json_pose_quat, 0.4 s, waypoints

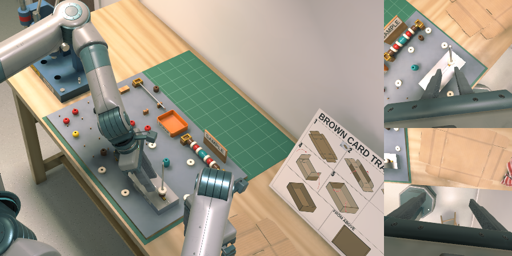R 463 -440 272, 0 0 -100, 0 -100 0, 128. L 530 -77 94, 31 -22 -93, -58 -82 0, 37. Base. Camera -8 -986 1480, 40 54 -74, 84 -54 5
{"right": {"position": [0.463, -0.440, 0.272], "rotation": [0.001, -1.000, 0.000, 0.001], "gripper": 0.128}, "left": {"position": [0.530, -0.077, 0.094], "rotation": [0.058, 0.935, -0.298, 0.184], "gripper": 0.037}, "base": [0.000, 0.000, 0.000]}

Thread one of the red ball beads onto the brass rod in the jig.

{"right": {"position": [0.463, -0.439, 0.272], "rotation": [0.000, -1.000, 0.000, 0.001]}, "left": {"position": [0.579, 0.087, 0.082], "rotation": [0.048, 0.941, -0.301, 0.145]}}
